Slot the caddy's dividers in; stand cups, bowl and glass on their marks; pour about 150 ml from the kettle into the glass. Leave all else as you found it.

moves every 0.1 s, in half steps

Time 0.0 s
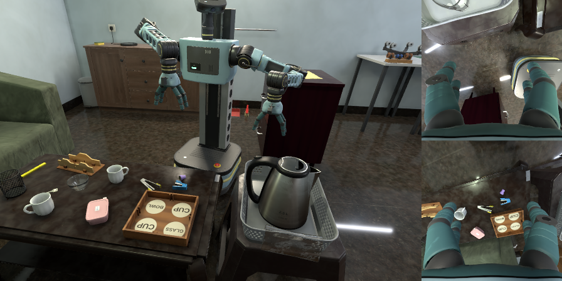C528 R453583487500600500592500460112t519434631i519566631m481566631r481434631e418516554 L564609481500600500408500540112t519566631i519434631m481434631r481566631e606564544

R499498502 L499498502
B501497501
B504488505
B507476511
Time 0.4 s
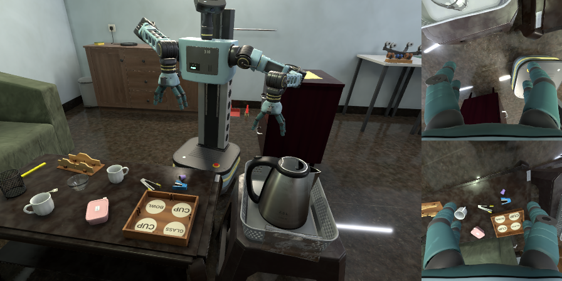C528 R452582486499600500592501461112t519434631i519566631m481566631r481434631e417516554 L562609482499600501408499539112t519566631i519434631m481434631r481566631e604564545

B511465516
R494500504 B514455520
B517447523
B519442526
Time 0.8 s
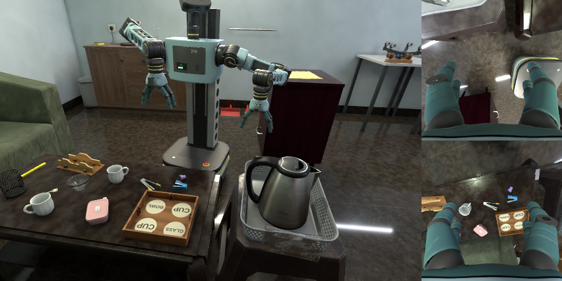C528 R437583486500600500594500467112t519434631i519566631m481566631r481434631e400516551 L548609488500600500406500533112t519566631i519434631m481434631r481566631e588564553

B520439527
B520439527
B519441527
B518445525
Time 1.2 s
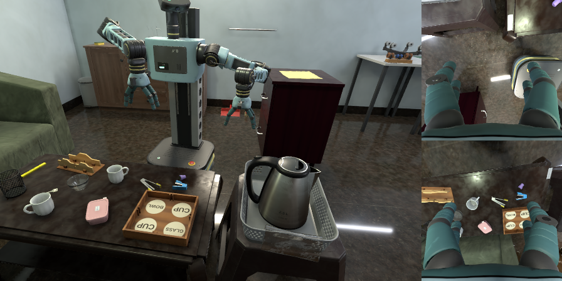C528 R420583484500600500597500475112t519434631i519566631m481566631r481434631e378516546 L530609495500600500403500525112t519566631i519434631m481434631r481566631e565564563

B516450522
B513459518
B509469514
B506481509
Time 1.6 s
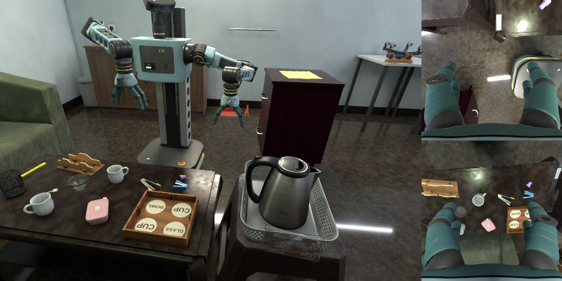C528 R409583482500600500598500480112t519434631i519566631m481566631r481434631e363516541 L518609499500600500402500520112t519566631i519434631m481434631r481566631e548564569

B502492504
hold
hold
hold
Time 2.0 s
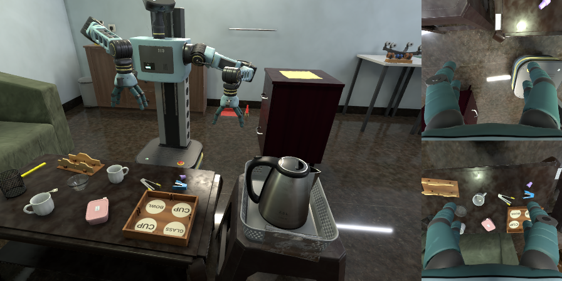C528 R409583482500600500598500480112t519434631i519566631m481566631r481434631e361516540 L518609499500600500402500520112t519566631i519434631m481434631r481566631e546564569

hold
hold
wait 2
R499502502 L499502502
R499514502e503516499 L499512502e501512498
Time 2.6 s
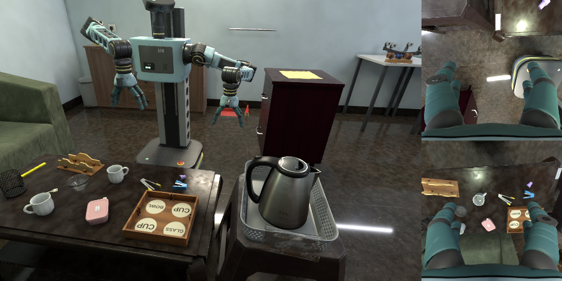C528 R409583481500600500598500480112t519434631i519566631m481566631r481434631e361516540 L518609499500600500402500520112t519566631i519434631m481434631r481566631e546564569

R499530502e503534499 L499528502e501530498
R499546504e503550499 L499546502e501546498
R499560502e501560498 L499560502e500556500
R497566501e501562498 L499566502e500556500
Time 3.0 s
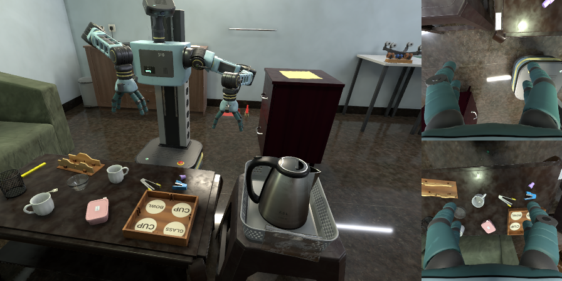C528 R409590481500600500598500480112t519434631i519566631m481566631r481434631e361522540 L518616499500600500402500520112t519566631i519434631m481434631r481566631e546570569

R497562501e501560498 L499560502e500556500
R499558504e501558498 L499556502e500554500
R499552504e503556499 L499552502e501552498
R499554502e503558499 L499554502e501554498
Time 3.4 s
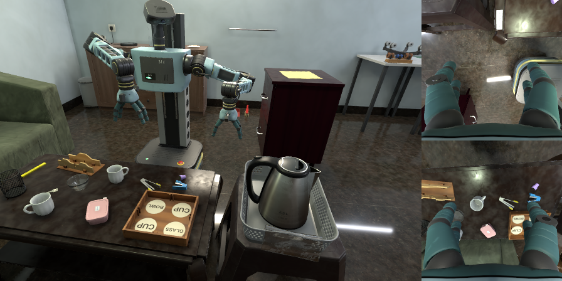C528 R409600482500600500598500480112t519434631i519566631m481566631r481434631e361532540 L518626499500600500402500520112t519566631i519434631m481434631r481566631e546580569

R499552502e503558499 L499552502e501554498
R499552502e503556499 L499550502e501556498
R499544502e502554501 L499544502e501552498
R497530501e502542501 L499530502e501542496
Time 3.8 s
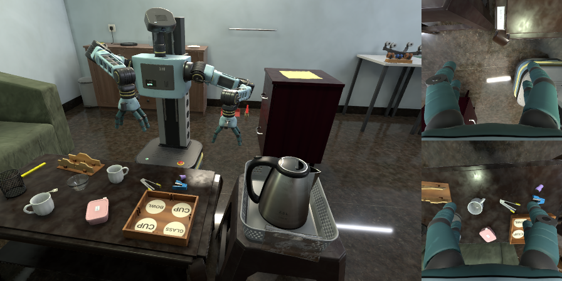C528 R409609481500600500598500480112t519434631i519566631m481566631r481434631e361541540 L518635499500600500402500520112t519566631i519434631m481434631r481566631e546589569

hold
hold
hold
hold
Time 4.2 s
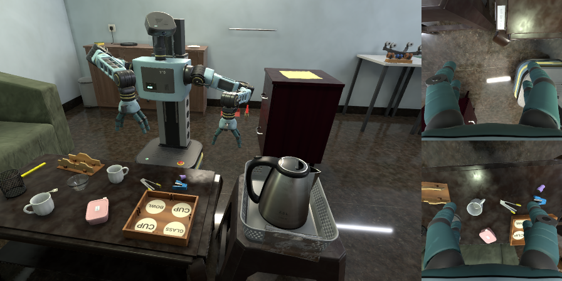C528 R409611481500600500598500480112t519434631i519566631m481566631r481434631e361544540 L518637499500600500402500520112t519566631i519434631m481434631r481566631e546592569

R477512504500488500500t500511500i500490500m500490500r500510500
R453522506500476500500t500512500i500488500m500488500r500512500
R429532507500464500500t500511500i500489500m500489500r500511500
R417536509500456500500t500510499i500490499m500490499r500510499
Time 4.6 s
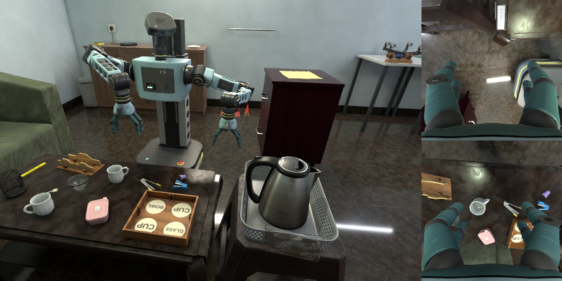C528 R401614482500600500600500494091t519447631i519554632m481554632r481446632e356544541 L518637499500600500402500520112t519566631i519434631m481434631r481566631e546592569

R411540509500454500500t500511500i500489500m500489500r500511500
R407540509500452500500t500511500i500489500m500489500r500511500
R407540509500452500500t500512500i500489500m500489500r500511500
R407540509500452500500t500511500i500489500m500489500r500511500
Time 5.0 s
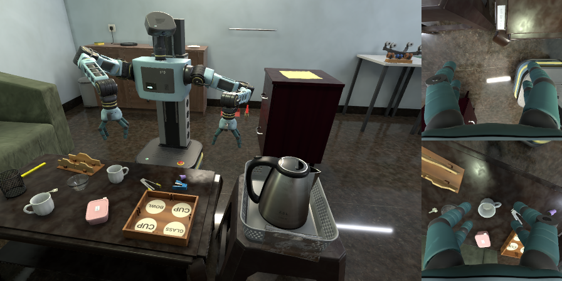C528 R386621483500600500598500522065t519461631i519542631m481542631r481458631e343547543 L518637499500600500402500520112t519566631i519434631m481434631r481566631e546592569

R407540509500452500500t500512500i500489500m500489500r500511500
R407542507500452500500t500512500i500489500m500489500r500511500
R407540507500452500500t500512500i500488500m500488500r500512500
R407542509500452500500t500507500i500488500m500488500r500512500
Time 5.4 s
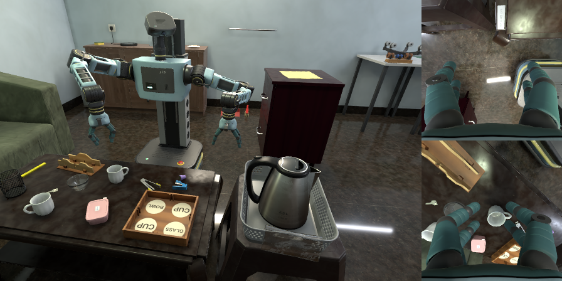C528 R370628484501600500588499548038t519475631i519529632m481529632r481471632e333551546 L518637499500600500402500520112t519566631i519434631m481434631r481566631e546592569

R407540509499452502500t500506500i500489500m500489500r500511500
R407540509499452502500i500494500m500494500r500506500
R407540507499452502500t500505499i500494498m500494498r500506498
R407540507500452500500t500501500i500498500m500498500r500502500
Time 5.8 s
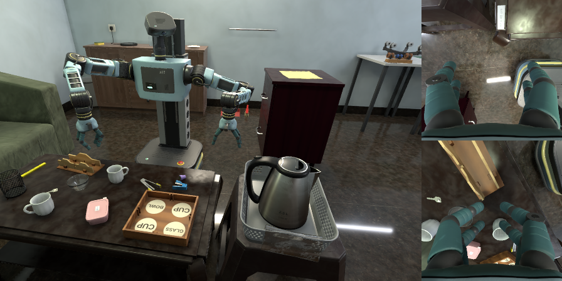C528 R355635485500600500571500570023t519481631i519520631m481520631r481480631e324555550 L518637499500600500402500520112t519566631i519434631m481434631r481566631e546592569

R407542507500452500500i500499500m500499500r500501500
R407542507500450500500e471522521
R407542509499450502500e473522520
R409538508499452502500
